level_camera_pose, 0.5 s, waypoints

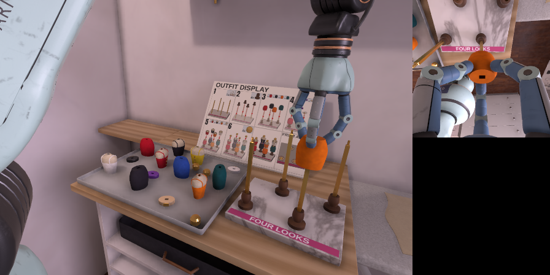R 216 155 425, -1 100 -3, 48 -2 -88, 31, tips 0 -22 146, 21 12 146, -21 12 147. Base. Camera 385, 1 36 93, 100 -3 0
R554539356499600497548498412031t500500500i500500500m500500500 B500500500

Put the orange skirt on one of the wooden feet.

R554560356499600497548498412016t500508497i484496494m516493493
